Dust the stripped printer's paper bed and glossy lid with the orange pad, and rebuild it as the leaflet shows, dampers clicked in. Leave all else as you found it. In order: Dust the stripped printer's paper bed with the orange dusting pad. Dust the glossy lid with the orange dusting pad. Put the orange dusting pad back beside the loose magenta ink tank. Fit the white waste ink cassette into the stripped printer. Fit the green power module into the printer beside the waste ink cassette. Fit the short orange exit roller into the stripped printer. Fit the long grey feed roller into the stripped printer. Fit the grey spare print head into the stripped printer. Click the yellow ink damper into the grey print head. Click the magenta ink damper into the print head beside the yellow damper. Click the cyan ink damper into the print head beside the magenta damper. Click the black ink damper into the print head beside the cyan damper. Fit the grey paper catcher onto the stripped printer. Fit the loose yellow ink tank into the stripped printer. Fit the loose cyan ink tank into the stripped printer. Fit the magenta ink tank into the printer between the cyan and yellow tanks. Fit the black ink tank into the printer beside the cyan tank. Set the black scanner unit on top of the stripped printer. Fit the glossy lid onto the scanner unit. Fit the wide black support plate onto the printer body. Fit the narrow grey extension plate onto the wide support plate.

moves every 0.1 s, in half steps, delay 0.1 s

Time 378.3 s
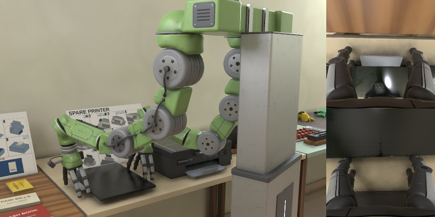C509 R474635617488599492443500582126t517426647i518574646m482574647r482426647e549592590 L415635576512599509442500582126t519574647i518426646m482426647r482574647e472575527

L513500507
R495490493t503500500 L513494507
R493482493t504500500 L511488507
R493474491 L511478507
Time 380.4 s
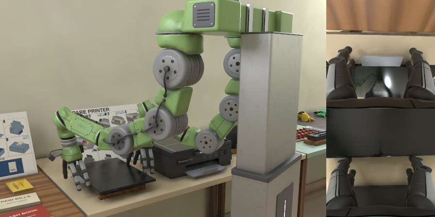C509 R474628617488599492443500582126t518426647i518574646m482574647r482426647e547590591 L415627575511599508442500582126t519574647i518426646m482426646r482574646e472572527

R495438493 L515446507
R496420500500496502500 L521426508500496498500
R497410508498490502500t505503501i500500501 L530416507500490498500
R500414524498482502500 L546418504502482498500r500499500
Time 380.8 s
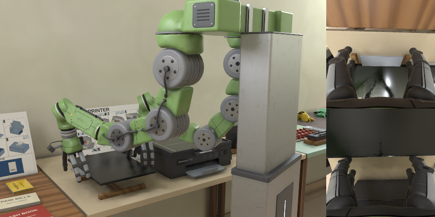C509 R474616618488599492441499580126t519425647i518574646m482574647r482426647e544584593 L416615575511599508441500580126t519574647i518426646m482427647r482575646e473567527

R503428534498476502500 L562434504502474496500m500498500
R504450545500468502500 L578456505502468496500
R503470551500464500500 L588474506502464496500
R501486552498462500500 L594488509500460496500
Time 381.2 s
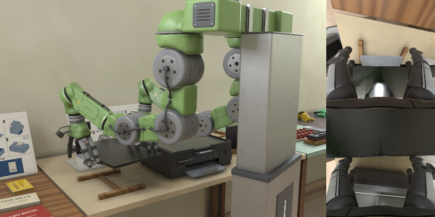C509 R476604627490599490426500567126t519426647i518575647m482574647r482426647e542571598 L427604574509599511426499567126t519574647i518426646m482426647r482574646e483564522

R500492548498462502500 L595494513500460498500
R496496546498460502500t504501500 L595496515502460498500
R496498542498460502500 L597496517504460498500m500500499
R495498538498462502500i500498501 L598496521504460496500
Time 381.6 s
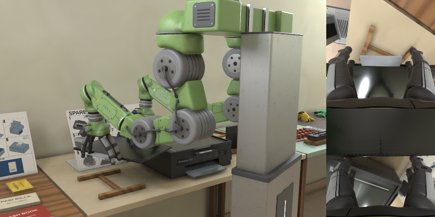C509 R476603640494599487410500544126t519427647i518575646m482574647r482426647e539565605 L444603575505599513410499544126t519574647i518426646m482425647r482573647e497565516

R495498534500462502500 L600496523502460498500r500501500
R493498530500460502500 L600496527502460498500
R494500526498460502500t504501500 L600496531502460498500
R494502524498460502500 L599496535504460498500m500501500
